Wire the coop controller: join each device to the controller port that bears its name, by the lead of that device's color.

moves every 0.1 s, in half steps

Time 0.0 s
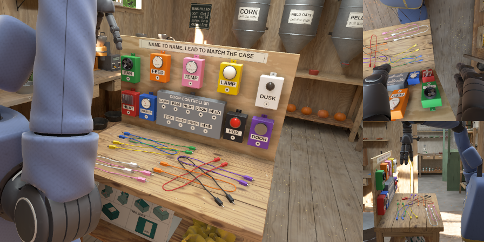C521 R420522511500600499420501560152t500408677i515590678m485590678e439459399

R497498499
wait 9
R497496499
R497490499e502492504
R497482497e505484502
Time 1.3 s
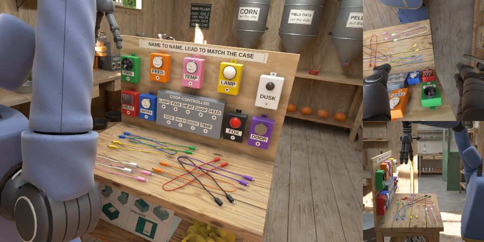C521 R420521511500600499420501560152t500408677i515590678m485590678e438459399

R498474496e506476504
R499468498e502470505
R497460499e497462503
R497452499e489460500
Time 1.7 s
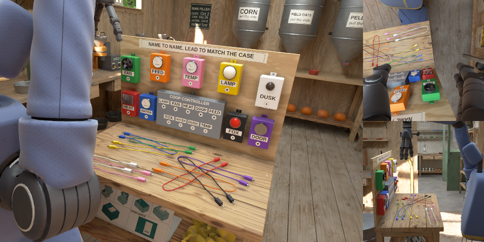C521 R420513511500600499420501560152t500408677i515590678m485590678e438452399

R497446499e478460499
R497450499e483460501
R497458499e499460503
R499460498e505460502
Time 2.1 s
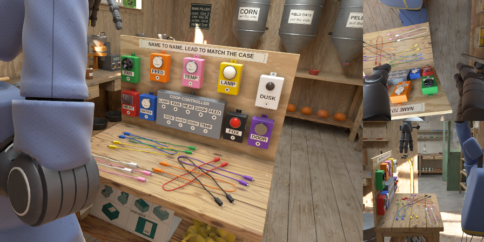C521 R420503511500600499420501560152t500408677i515590678m485590678e435442398

R499458498e502462504
R497456497e497462503
R495458498e502462504
R497458499e501460502
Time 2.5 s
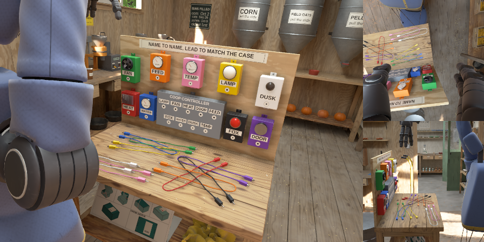C521 R420493511500600499420501560152t500408677i515590678m485590678e435434398

R499460498e503460503
R497462499e507462506
R497458499e500462504
R497458499e499462503
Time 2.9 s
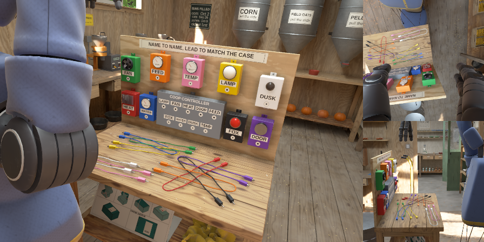C521 R420484511500600499420501560152t500408677i515590678m485590678e436425398

R497458497e503462503
R497458497e499462503
R497458499e499462503
R497462499e504462505
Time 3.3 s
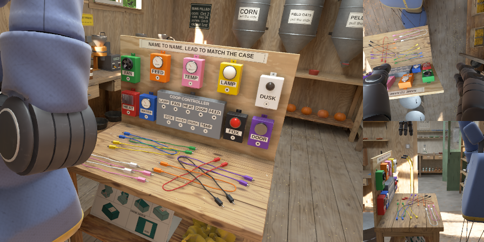C521 R420476511500600499420501560152t500408677i515590678m485590678e435416398

R498460496e502462505
R499456498e497462503
R497456499e496460502
R497458497e499462503
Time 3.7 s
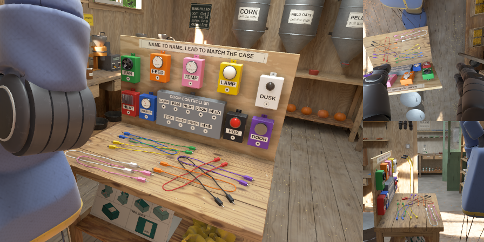C521 R420467511500600499420501560152t500408677i515590678m485590678e435407398

R497460497e502462504
R497462499e505462506
R497462499e505462506
R497458499e502460504
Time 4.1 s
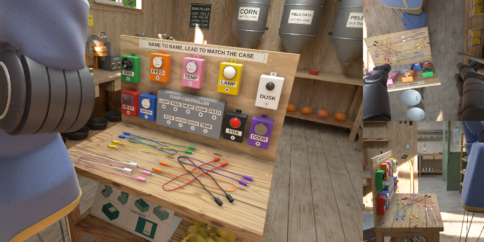C521 R420458511500600499420501560152t500408677i515590678m485590678e436398398

R497456497e499460503
R497456497e499460503
R497460497e506462504
R497468499e518462507
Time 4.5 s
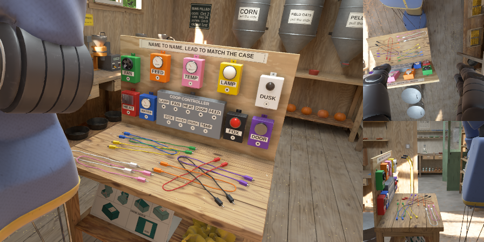C521 R420449511500600499420501560152t500408677i515590678m485590678e436389398

R497478499e524470509
R499486498e512482508
R497492499e500494504
Re496500502
